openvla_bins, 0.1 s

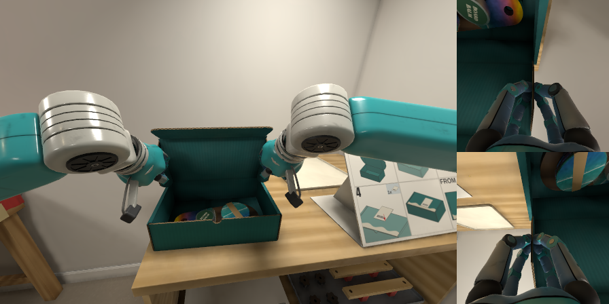R 105 44 395, -6 39 92, -72 -65 23, 2, tips 0 -8 123, 7 0 123, 0 7 123, -8 0 122. L -170 50 369, -8 32 94, -64 71 -30, 2, tips 0 7 123, 7 0 123, 0 -8 122, -7 0 123. Base. Camera 343, 0 -94 -35

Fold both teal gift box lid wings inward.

129 137 126 147 128 129 0 128 128 128 128 128 128 128 128 128 128 128 128 128 137 126 147 126 129 0 128 128 128 128 128 128 128 128 128 128 128 128 128 128 128
